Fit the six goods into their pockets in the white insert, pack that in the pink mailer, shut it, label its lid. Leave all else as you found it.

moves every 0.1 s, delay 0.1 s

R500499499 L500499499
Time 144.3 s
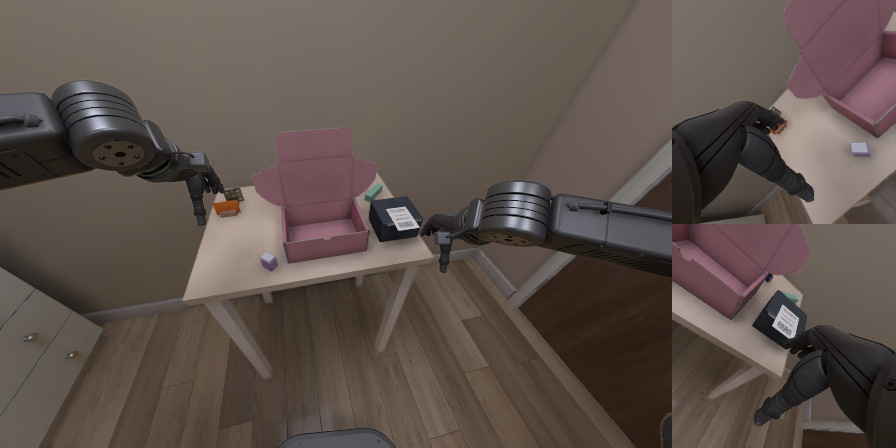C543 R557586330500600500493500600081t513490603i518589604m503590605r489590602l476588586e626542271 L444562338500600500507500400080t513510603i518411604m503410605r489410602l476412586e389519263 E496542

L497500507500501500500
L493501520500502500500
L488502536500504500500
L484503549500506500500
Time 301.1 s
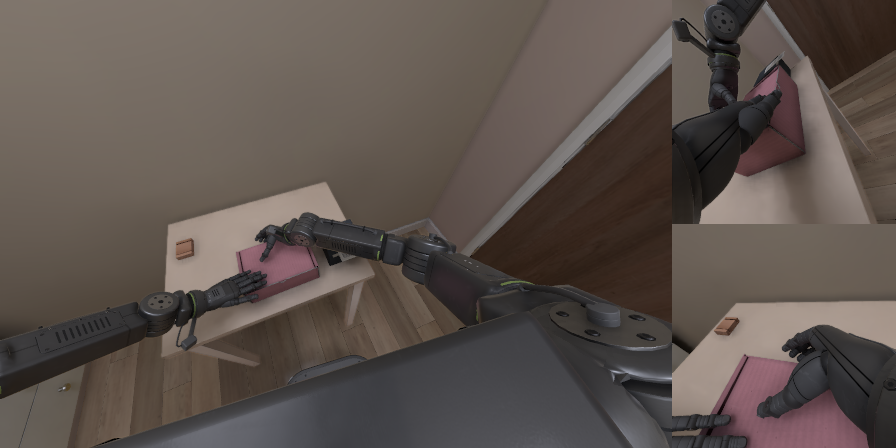C554 R447646338435565460465520591074t512496604i518583606m503583605r489583602l476583588e553602305 L439658301517598513424522439025t546413562i522379581m504370583r485377581l467397572e381569239 E485554

Lm500504505r499501500
R501495500t500505500i500497500m500496500r500495500l501485504 L501498499m500505506r499502501l500499498
R500485504t500510500i500491500m500490500r500490500l501480504 L501490499r499501499
R505475505502501500500t500512500i500490500m500488500r500488500l500481502 L498482500m501505506r500501500e496484502
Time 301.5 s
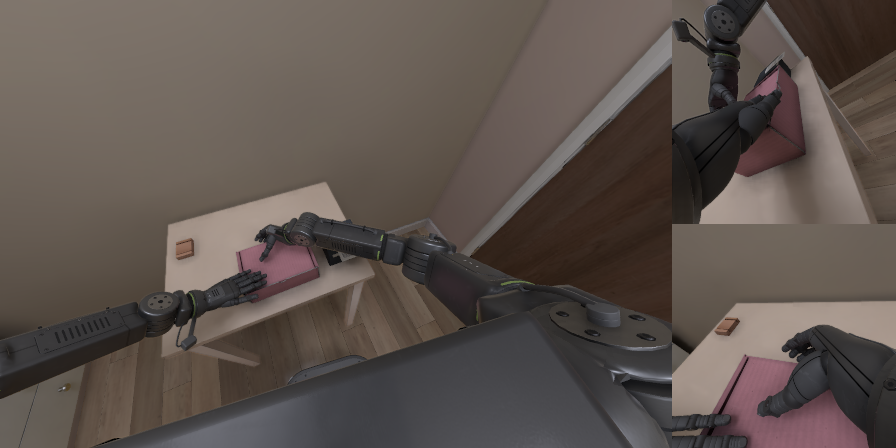C554 R447645338435565460465520591069t512499605i518580606m503580605r489580602l477575591e553602305 L439657301517598513424522439025t546413562i522380581m503371585r485379583l467396571e381569239 E485554

R519470499508502499500t500511500i500490500m500488500r500488500l500496501 L491478503r500499497l499499499e495484496
R532473491514503498500t500511500i500490500m500488500r500488500l500504500 L484478505m500499499
R540480482519504498500t500511500i500490500m500488500r500488500 L477482507500500501500m499497496r500497497
R540488478522504498500t500510500i500489500m500495500r500495500 L474486508l500499499
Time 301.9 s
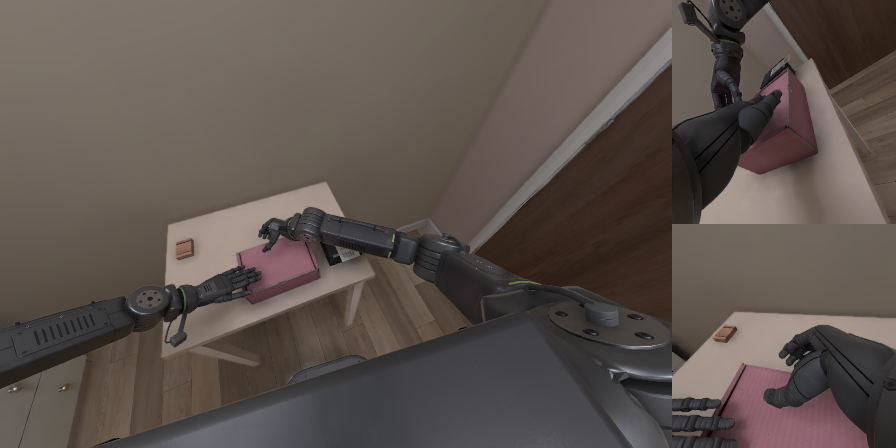C554 R455636337435571471468509594037t512515605i518565606m503563606r489562602l477568592e563602303 L434650302516598512424521439024t546413562i522380581m504373588r485380584l466396571e379563237 E485554

R539494476523504498500t500503500i500494500m500494500r500495500e538516471 L474490508500499501500r500497497
R537498476523504498500t500503500i500495500 L478492506m500499499r500498497
R537500477523505498500t500504499i500496499m500498499 L486495504
R538502477523505498500t500501500i500498500m500499500l500499500 Lr500499498
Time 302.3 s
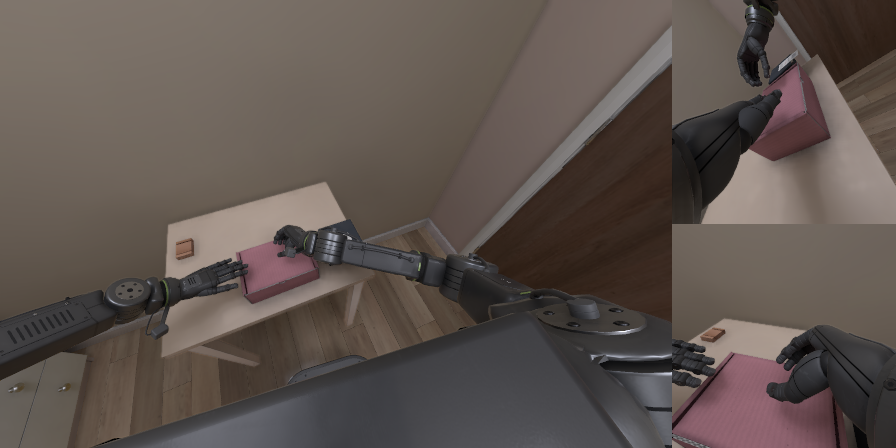C554 R466635331436577491472488595026t512520605i518558606m503557605r489558602l477569592e573606296 L427647305516598512424520438025t546413562i522380581m503371586r485378582l466395570e378562235 E485554

R538503478523505499500t500503499i500498499m500499499l500493500 Lr500499499
R539505480523505499500t501510497i499494498m500496499l500490500
R539507482524505500500t500501500i500501500m501500500e529507451
R539508484524505500500i500502501m500501501 Lr500499498
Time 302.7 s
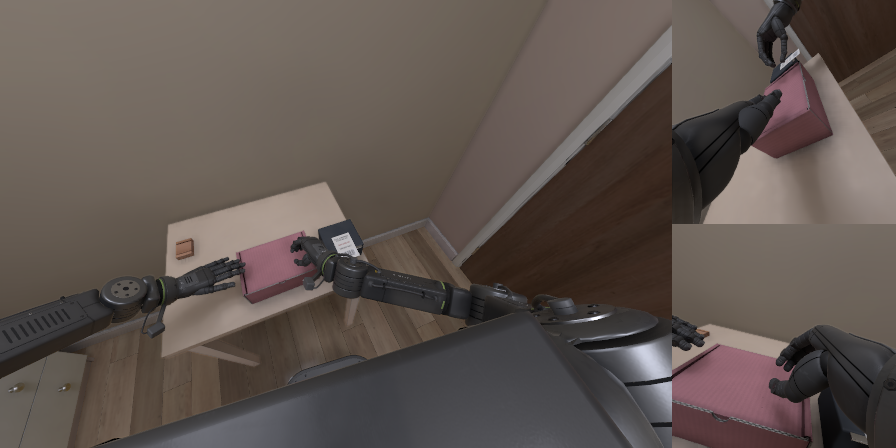C554 R480636325438576518478460589015t513527603i517553604m503555604r489557602l477560592e586612277 L426647305516598512424520438025t546413562i522380581m503371586r485378582l466395570e378562234 E485554

R540509485524505500500
R540511486523505500500
R541513487523505500500e519498449 Lr500499498
R542514488523504500500e518494460
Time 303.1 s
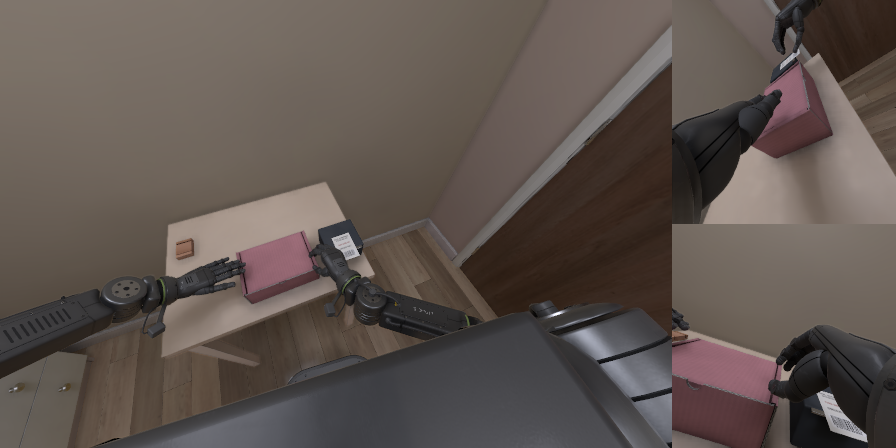C554 R491638322439569539483440578021t512523604i518556606m503557605r489557602l477559592e592612264 L426647305516598512424520438025t546413562i522380581m503371586r485379583l466395570e378562235 E485554

R542516488523504499500e518491476
R542517490524504499500t500499500
R542517491524504500500 Lr500498497
R542517494524504500500
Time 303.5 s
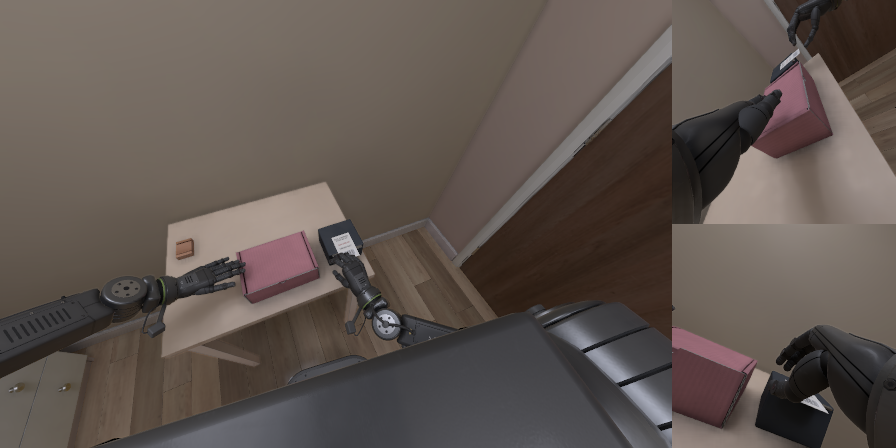C554 R506643320443557559486422561022t512522604i518556606m503557605r489557602l477559592e598610255 L426647305516598512424520438025t546413562i522380581m503371586r485380584l466395570e378562235 E485554

R541517498523504500500
R536516503522503499500
R526513511517503499500
R515509515512502500500
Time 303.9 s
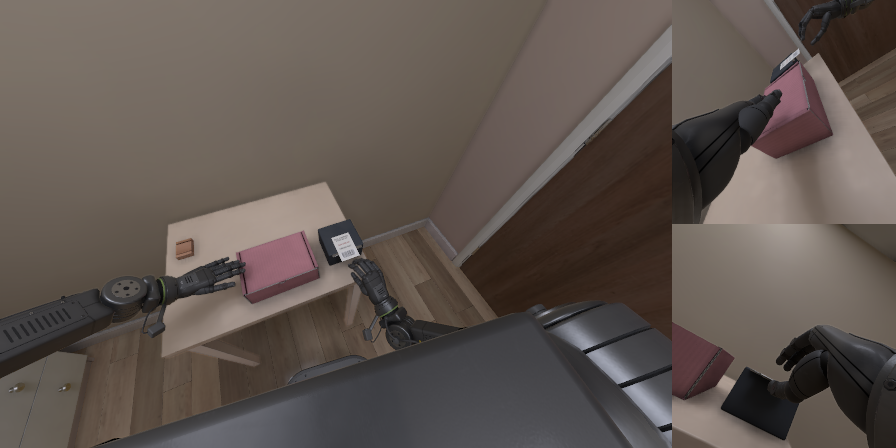C554 R518648320446539574487409539022t512522604i518556606m503557605r489557602l477559592e601608256 L426647305516598512424520438025t546413562i522380581m503371586r486380584l466395570e378562235 E485554

R507505512
R503502506503501500500
hold
hold
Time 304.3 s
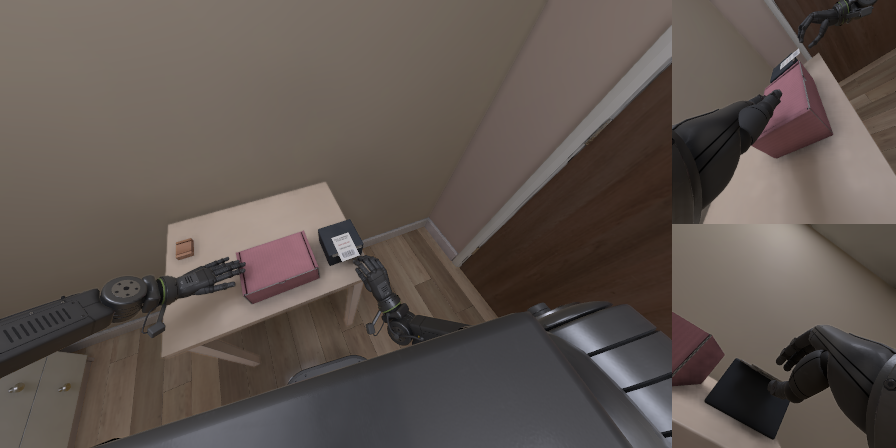C554 R521649324447533578488406532022t512522604i518556606m503557605r489557602l477559592e599609259 L426647305516598512424520438025t546413562i522380581m503371586r486380584l466395570e378562235 E485554

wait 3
R500500499
L500500500
R500500499
hold
hold
R497500506t500503500i500497500m500497500r500497500l500497500
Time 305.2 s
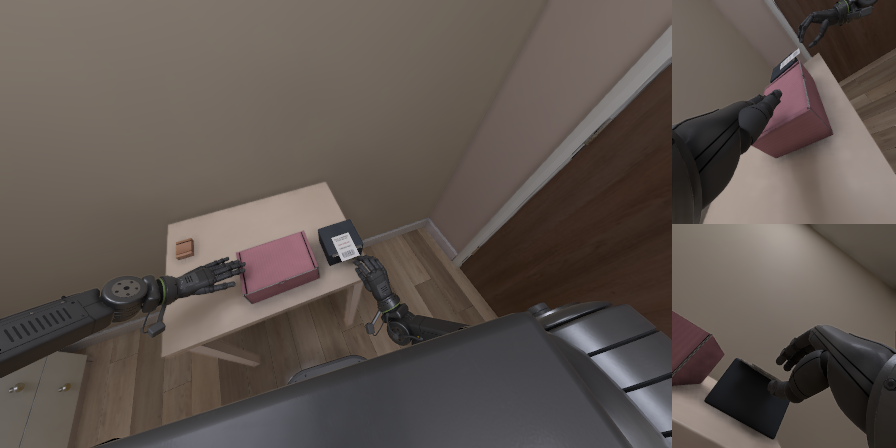C554 R521650324447533578488406532022t512522604i518556606m503557605r489557602l477559592e598609259 L425647306516598512424520438025t546413562i522380581m503371586r486380584l466395570e378562235 E485554

R493499513500500499500t501506499i500496499m500498499
R491499517t500501501i500498500m500498500r500498500
R491499516t500504499i500497499m500498499r500499500
R492499514t501512496i500493498m500496499
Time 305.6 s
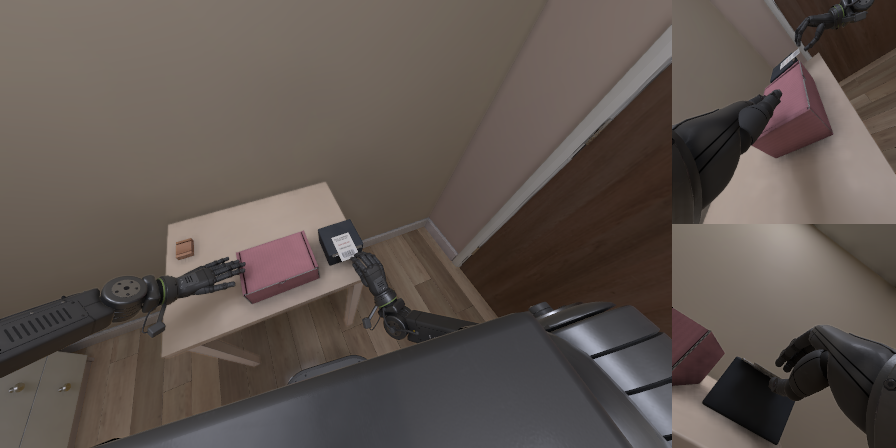C554 R519650328447534578487406532016t513525604i518553605m503554605r489555602l477556592e597610260 L425647306516598512424520438025t546413562i522380581m503371586r486380584l466395570e378562235 E485554

R493499511t500500501i500501500m500499500
R495499507t500496502i500503501m500501501
hold
Rt500497500
